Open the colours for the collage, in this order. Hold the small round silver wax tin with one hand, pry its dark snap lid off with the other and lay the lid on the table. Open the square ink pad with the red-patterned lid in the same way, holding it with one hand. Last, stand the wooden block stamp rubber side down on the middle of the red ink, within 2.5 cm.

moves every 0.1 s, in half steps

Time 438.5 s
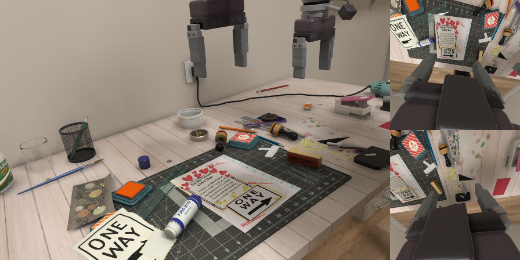C523 R571547429501600500582500557094e599429409 L511531392500600500582500557094e537417359

R503498499 L503498499
R503502499 L503502499
R501514498e500518500 L501514498e499516502
R501530498e500534500 L501530498e500534500
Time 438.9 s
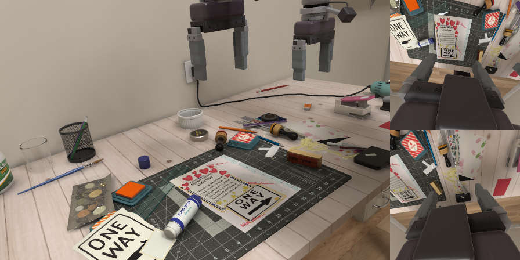C523 R571549429501600499582500557094e599430409 L511533392500600500582500557094e537418359

R501544498e499546502 L501544498e500546500
R503554499e495552504 L503554499e497552505
R503552499e495552504 L503552499e497550505
R503548499e499548502 L503546499e498546504
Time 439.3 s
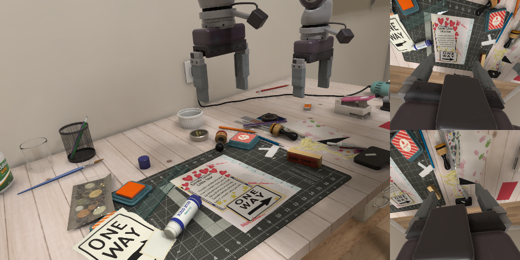C523 R571560429501600499582500557094e598440409 L511544392500600500582500557094e536429360

R501540498e500544500 L501540498e500542500
R501538498e500542500 L501538498e500542500
R501538498e500542500 L501538498e500542500
R503542499e499544502 L503540499e500544500
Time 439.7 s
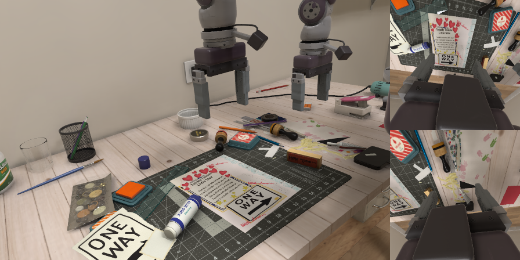C523 R571569429501600499582500557094e598449409 L511553392500600500582500557094e536437360

R502536501e503540499 L503536499e502540496
R502522501e506528497 L503520499e505530496
R501506498 L501506498
hold
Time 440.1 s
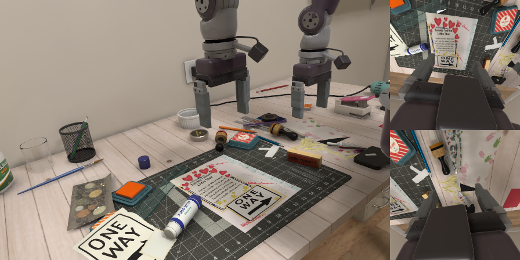C523 R571573429500600500582500557094e599455408 L511556392500600500582500557094e537443359

hold
hold
hold
R492496512505498507500 L498506517505502503500
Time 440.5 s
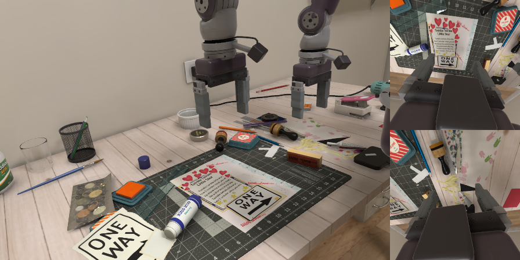C523 R571573429500600500582500557094e599455409 L511557392500600501582500557094e537443359

R478492525511496513500 L491516538511506506500
R464488540517496520500 L485526564516510508500
R453486552523494525500 L478532581521514511496
R449484559526492529500 L476536589526514511500
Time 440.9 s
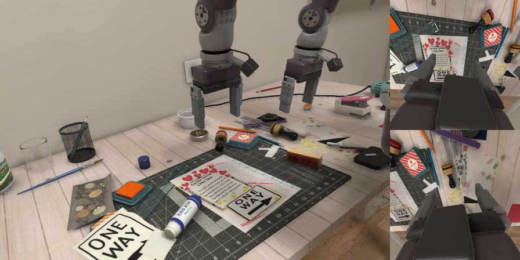C523 R563571439485598512579504561094e600454409 L507563406494599513586499551090e535449365

R446482560526492529500 L478536590528514512500
R446480560527492530500 L477536592527514514500
R446480560528492528500 L477534592527514514496
R448478561529492526500 L477534592528514512500
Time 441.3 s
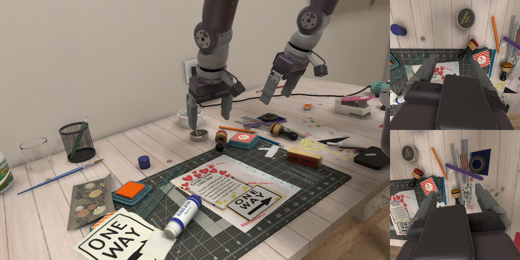C523 R551568451465589528574508566094e600456411 L502571425488594531591498542086e532459372

R448478561529492526500 L477534592528514512500
R448478561532494525500 L477532592527516514500
R448478561532494525500 L479530588525514513500
R448478561533494524500 L484522570521510511500
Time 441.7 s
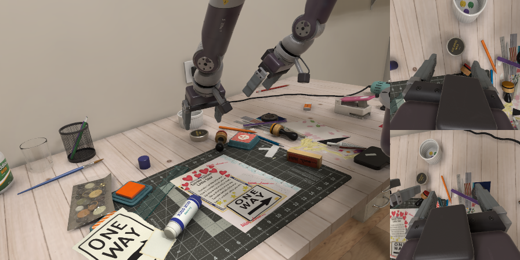C523 R540563464449574544570506572094e599461413 L497578443485587547595500532086e531475376

R449476559533494524500 L490514546517508506497
R450476557533494524500 L494504524510504503497
R453476552531494523500
R472484533519496515500 L502496501502500501500
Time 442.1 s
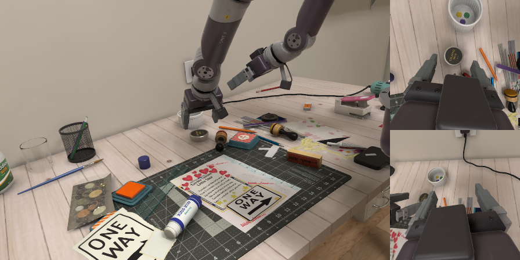C523 R530559476437555555566501575094e596469417 L496579448484584552595500530083e532482376

R492492512
R500496500504500502500
hold
hold
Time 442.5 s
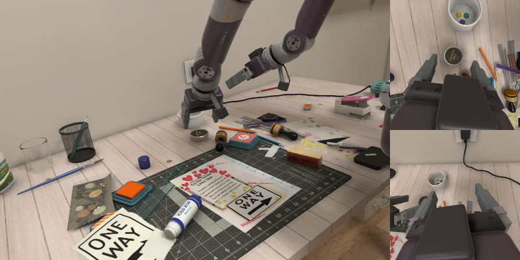C523 R529559476436553556566500575094e595470418 L496579448484584552596500530083e532483375

hold
hold
hold
R503496499
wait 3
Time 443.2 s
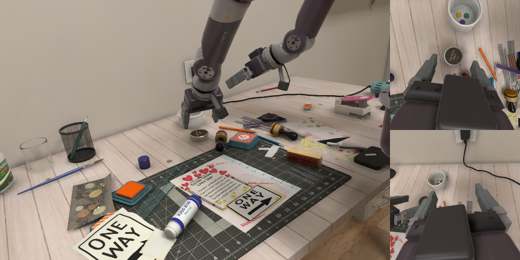C523 R529559476436553556566500575094e595470418 L496579448484584552596500530083e532483375

L494516515
L488536532
L488550532
L493548523
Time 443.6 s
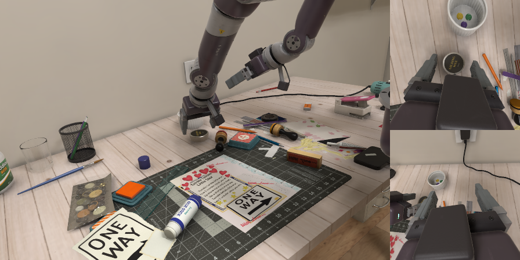C523 R529559476436553556566500575094e595470418 L493587453484584552595500530083e530489380

L499532511
L501514503
hold
L501500498
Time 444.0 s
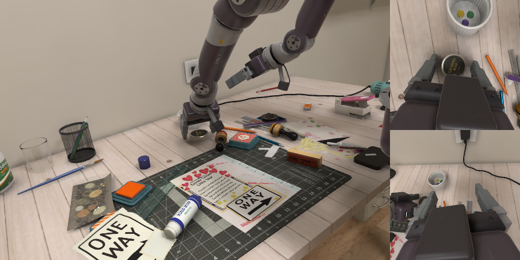C523 R529559476436553556566500575094e595470418 L493590454484584552596500530083e529494381

hold
R501498498 L503500499500502500489
L503498499
L501498498500500500500
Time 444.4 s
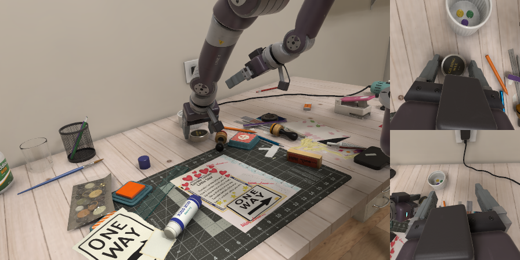C523 R529559476436553556566500575094e595470418 L493591455484584552596500529072e529495381

hold
hold
hold
L501498498500500500460
L501498498500500500460
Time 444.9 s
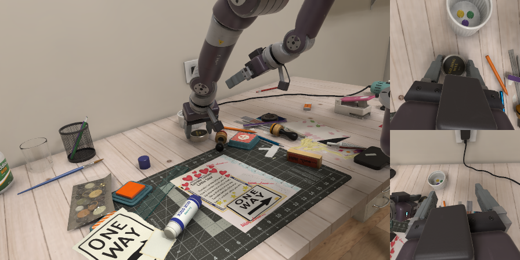C523 R529559476436553556566500575094e595470418 L493591455484584552596500529060e529495381

L501498498500500500460
L504498497500500500490
R497498496501496503500 L504490497500500500490
R490496493501490507500 L503476495500500500490
R484496487504482513500 L504456493
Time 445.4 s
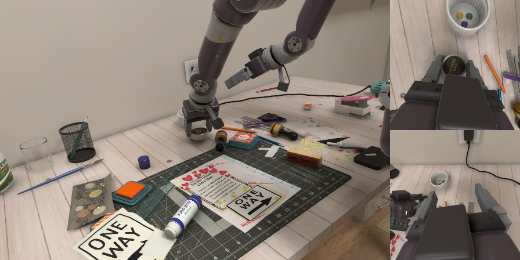C523 R528559475432550553562502578094e596471418 L493588454484584552596500529059e529493381

R475494483507474517500 L505440491
R471492478508470520496 L508426497500504500500
R467492476507468522500 L510416507500510500500
R470494475506466523500 L512410515500514500500
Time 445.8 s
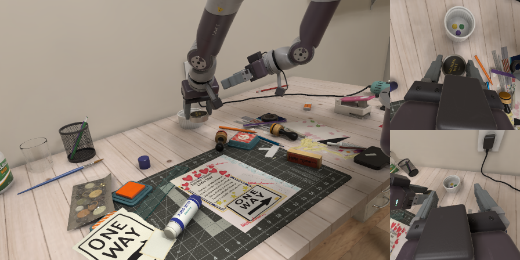C523 R521558471416537540544505590090e596476422 L495572455486584553597500525059e531481379

R470492475506466523500 L514410521500516500500
R470492475508466524500 L515408523500516500500
R470492475508466524500 L515408523500516500500
R473492475509466522496 L512420520498514499500
